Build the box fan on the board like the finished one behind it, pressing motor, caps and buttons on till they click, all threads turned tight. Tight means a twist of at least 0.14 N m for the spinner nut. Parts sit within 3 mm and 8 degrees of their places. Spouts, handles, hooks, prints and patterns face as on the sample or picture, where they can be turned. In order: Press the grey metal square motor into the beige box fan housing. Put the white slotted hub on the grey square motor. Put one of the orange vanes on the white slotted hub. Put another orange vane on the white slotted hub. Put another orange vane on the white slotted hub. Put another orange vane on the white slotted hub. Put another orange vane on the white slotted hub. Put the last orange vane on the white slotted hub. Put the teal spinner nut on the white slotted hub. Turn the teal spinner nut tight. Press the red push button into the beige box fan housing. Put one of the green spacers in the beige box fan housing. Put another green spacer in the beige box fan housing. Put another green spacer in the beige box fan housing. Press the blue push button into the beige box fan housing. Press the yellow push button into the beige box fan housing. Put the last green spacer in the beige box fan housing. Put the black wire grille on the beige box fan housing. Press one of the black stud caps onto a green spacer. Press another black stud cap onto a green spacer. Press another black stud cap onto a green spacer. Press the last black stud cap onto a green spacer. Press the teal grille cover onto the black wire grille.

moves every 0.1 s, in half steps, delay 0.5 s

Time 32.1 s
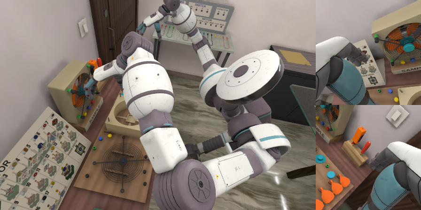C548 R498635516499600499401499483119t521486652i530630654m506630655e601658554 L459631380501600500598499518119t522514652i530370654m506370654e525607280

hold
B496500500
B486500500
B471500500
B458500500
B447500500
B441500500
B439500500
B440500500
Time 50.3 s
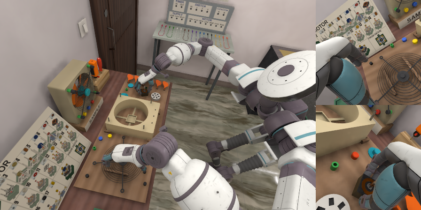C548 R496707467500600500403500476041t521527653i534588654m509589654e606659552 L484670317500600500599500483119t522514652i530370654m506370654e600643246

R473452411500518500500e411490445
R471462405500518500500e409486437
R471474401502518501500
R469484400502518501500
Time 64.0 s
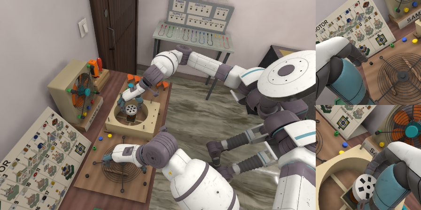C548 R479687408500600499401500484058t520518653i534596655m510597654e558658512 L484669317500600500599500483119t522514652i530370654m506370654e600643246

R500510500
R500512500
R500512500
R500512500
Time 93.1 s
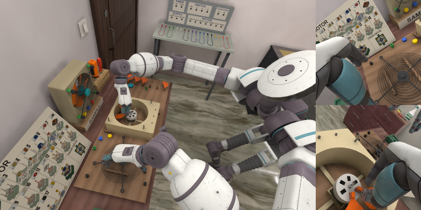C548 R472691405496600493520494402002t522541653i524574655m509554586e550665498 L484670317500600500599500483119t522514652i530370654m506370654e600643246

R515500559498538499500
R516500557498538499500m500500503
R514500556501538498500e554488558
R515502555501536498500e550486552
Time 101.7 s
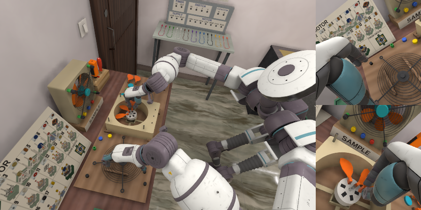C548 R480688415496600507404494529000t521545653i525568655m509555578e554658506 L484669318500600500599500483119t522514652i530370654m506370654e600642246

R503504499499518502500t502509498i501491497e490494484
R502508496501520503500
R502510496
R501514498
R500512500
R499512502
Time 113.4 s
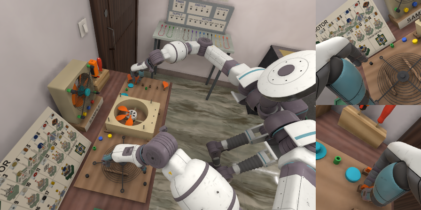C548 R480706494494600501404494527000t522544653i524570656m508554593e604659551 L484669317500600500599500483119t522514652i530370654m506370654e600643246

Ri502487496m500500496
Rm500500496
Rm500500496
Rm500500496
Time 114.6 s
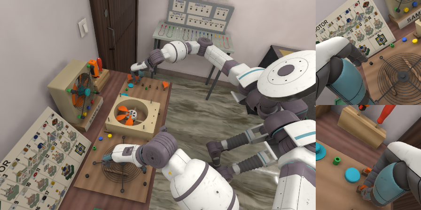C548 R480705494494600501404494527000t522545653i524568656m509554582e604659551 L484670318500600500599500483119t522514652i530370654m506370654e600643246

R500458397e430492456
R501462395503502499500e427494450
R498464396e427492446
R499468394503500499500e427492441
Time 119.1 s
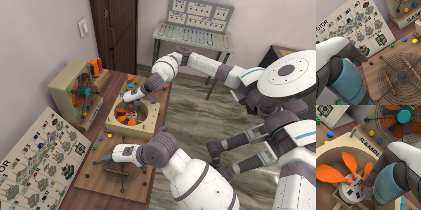C548 R478695414495600506400495497000t521545653i525568656m509555578e559660513 L484669318500600500599500483119t522514652i530370654m506370654e600643246

R494502495500464500500
R496502496500464500500
R496500496498464499500
R496500496498466499500t503509497
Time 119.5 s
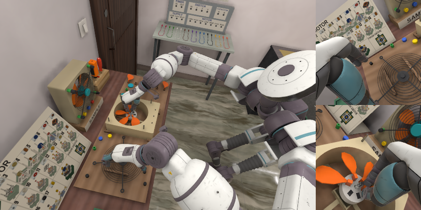C548 R476695413493600504404495471000t521545653i525568656m509555578e562660517 L484669318500600500599500483119t522514652i530370654m506370654e600643246

R497500496497480501500
hold
R500500500
R500500500500500500500
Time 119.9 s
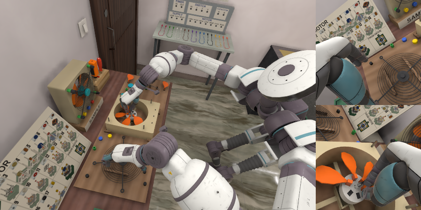C548 R475695412493600503415495447000t521545653i525568656m509555578e563661519 L484670318500600500599500483119t522514652i530370654m506370654e600642246

hold
hold
Rt502507499i501492498
Rt501502499i500498499
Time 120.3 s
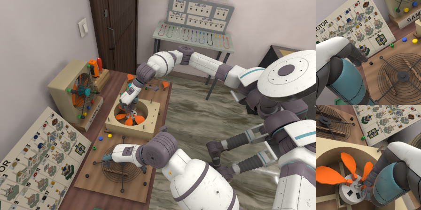C548 R474695411492600500425494434000t522545653i525568656m509555578e564662519 L484670318500600500599500483119t522514652i530370654m506370654e600642246

Rt500499500i500501500
hold
Rt500499500i500501500
hold
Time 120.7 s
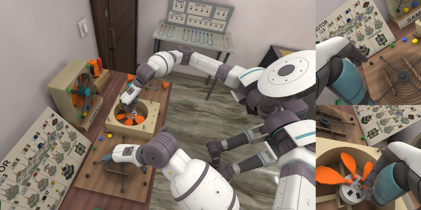C548 R474695412492600500425494434000t522545653i525568656m509555578e564662519 L484670317500600500599500483119t522514652i530370654m506370654e600642246

Rt501497500i500503500
Rt500494500i499506499m500499505
Ri499506499m500498508
Rm500499511
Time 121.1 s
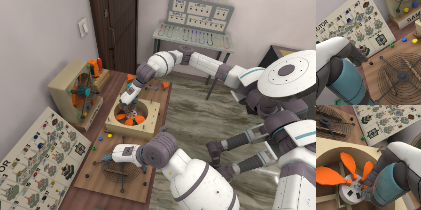C548 R474695411492600500425494434000t521543653i525569656m509555578e564662519 L484669318500600500599500483119t522514652i530370654m506370654e600642246

Rm500500507
Rm500501506
hold
hold
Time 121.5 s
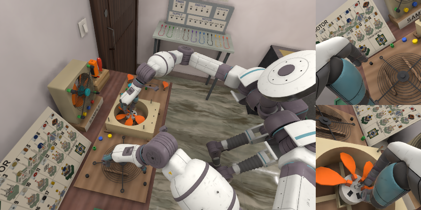C548 R474695411492600500425494434004t522539653i525573655m509555581e564662519 L484669318500600500599500483119t522514652i530370654m506370654e600642246

R500480500m500500501e498486499
R499458506501502498500t500497501i499502500e496474498
R496446534501510498500e509472513
R495450564500520500500t500499500
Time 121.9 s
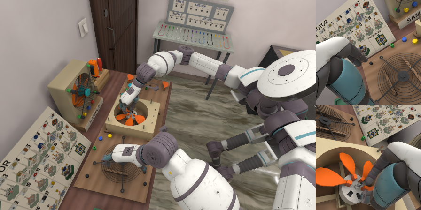C548 R474695411492600500425494434007t521537653i524576655m509554591e564662519 L484669318500600500599500483119t522514652i530370654m506370654e600642246

R492462592498526499500t500501500i500501500
R492480606498530499500t500502500
R490494609498534499500t500502500e549492549
R489500608498536499500t500502500e546492543
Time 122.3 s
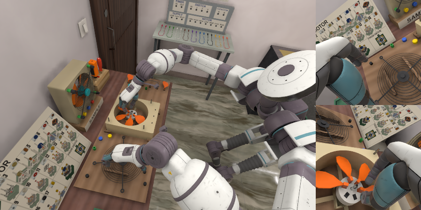C548 R474690413493600501424495435009t521536653i524577655m509554593e564659519 L484670317500600500599500483119t522514652i530370654m506370654e600643246

R489502608498536499500e547496541
R489506606500536500500e546498538
R489510606500536500500e543498535
R489512606500538500500
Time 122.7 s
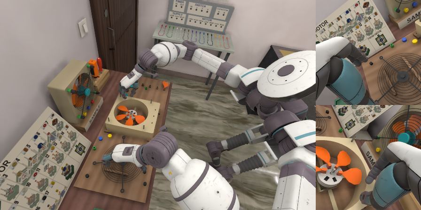C548 R473683433493600501412494452009t521536653i523578655m509554593e571657527 L484669318500600500599500483119t522514652i530370654m506370654e600643246

R489518606498536499500
R489522606497536501500
R490530605499534502500
R490536600500532500500e534500521
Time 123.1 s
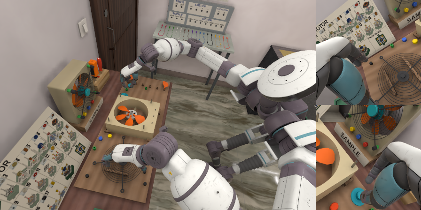C548 R470684456494600501403494477008t522538653i523578655m509554593e581655536 L484669317500600500599500483119t522514652i530370654m506370654e600643246

R492548583500528500500
R494552562502522501500
R496552534502514501500
R498538513
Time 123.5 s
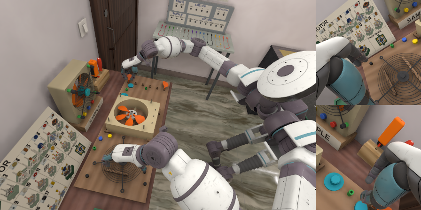C548 R468688479494600500400494505008t522538653i523578655m509554593e589656543 L484669317500600500599500483119t522514652i530370654m506370654e600643246

R502522501500502500500
R501506498
hold
hold
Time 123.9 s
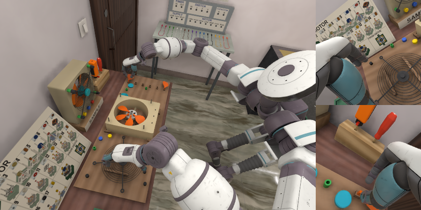C548 R467698496494600501403494523008t522538653i523578655m509554593e594658546 L484670318500600500599500483119t522514652i530370654m506370654e600643246

R499510502500502500500
R501518503500504500500
R501522503500504500500
R500520500
R500512500
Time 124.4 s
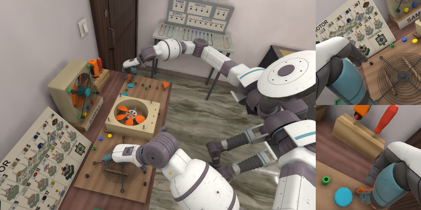C548 R467702496494600501403494525008t522538653i523578655m509554593e595659546 L484669317500600500599500483119t522514652i530370654m506370654e600643246

hold
R500500500
Rt500504500i501496500
Rt500505500i501495500
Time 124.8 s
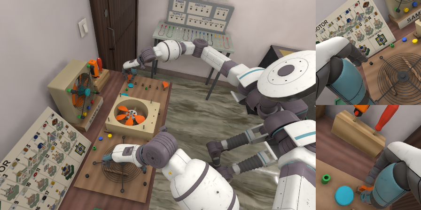C548 R467705497494600501404494527008t522538653i523578655m509554593e595660546 L484670318500600500599500483119t522514652i530370654m506370654e600643246

Rt500505500i501495500
Rt500505500i500495500
Rt500505500i500495500
Rt499505500i500495500
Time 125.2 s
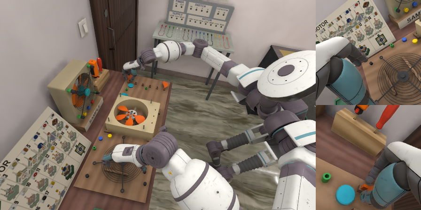C548 R467706497494600501404494527008t522538653i523578655m509554593e595660546 L484669318500600500599500483119t522514652i530370654m506370654e600643246

Rt499501500i500498500
Rt500504498i501495498m500500499
Rt501507497i502492497m500500496
Rt501510497i502490497
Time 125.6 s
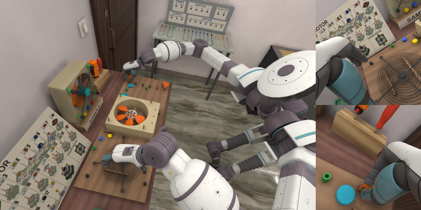C548 R467707497494600501404494527000t522544653i524572655m509554593e595660546 L484669318500600500599500483119t522514652i530370654m506370654e600643246

Rt501509497i501491497m500500496
Rm500500496
Rm500500496
Rm500500496
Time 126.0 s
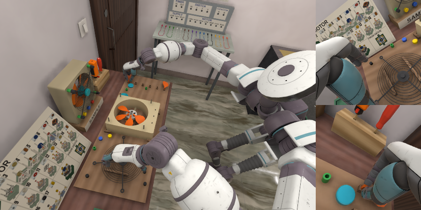C548 R467706496494600501404494527000t521545653i524570655m509554592e595660546 L484669317500600500599500483119t522514652i530370654m506370654e600643246

hold
R500494500m500500496
R500484500
R503472490502504501500m500500496
